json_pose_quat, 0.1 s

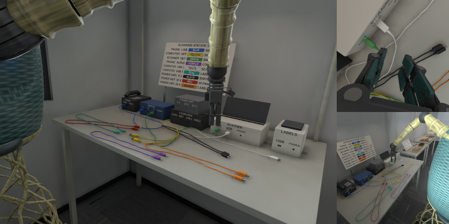R 801 -351 888, 4 -5 -100, -88 -47 -1, 36. Base. Camera -68 -806 1188, 73 62 -27, 66 -75 4
{"arm": {"position": [0.801, -0.351, 0.888], "rotation": [0.010, 0.857, -0.514, 0.030], "gripper": 0.036}, "base": [0.000, 0.000, 0.000]}

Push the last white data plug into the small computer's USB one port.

{"arm": {"position": [0.805, -0.413, 0.888], "rotation": [0.018, 0.830, -0.556, 0.031]}}
